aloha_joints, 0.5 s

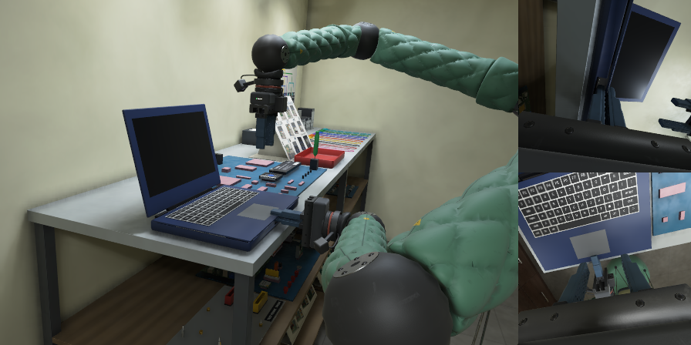R joints 108 17 -104 98 -74 79 -102, 726 109 192, 0 0 -100, 0 -100 0, 50. L joints 59 51 -97 132 -37 -85 9, 670 153 28, 100 0 0, 0 0 100, 3. Torso joints 602. Base. Camera 392 999 343, 35 -91 -23, -93 -37 6
[1.025, 0.884, -1.699, 2.299, -0.649, -1.489, 0.161, 0.03, 1.885, 0.301, -1.810, 1.716, -1.296, 1.387, -1.786, 0.46, 0.602, 0.000, 0.000, 0.000]

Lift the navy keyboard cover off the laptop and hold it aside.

[1.033, 0.890, -1.687, 2.313, -0.634, -1.489, 0.148, 0.00, 1.885, 0.301, -1.810, 1.716, -1.296, 1.387, -1.786, 0.46, 0.602, 0.000, 0.000, 0.000]
